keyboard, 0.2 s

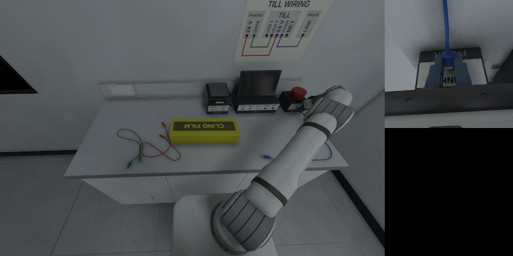R 686 621 670, -1 88 47, -100 1 -3, 15. Base. Head -1 50. Camera 1467, 0 77 64, 100 0 0

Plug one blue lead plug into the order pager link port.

> w5 x7
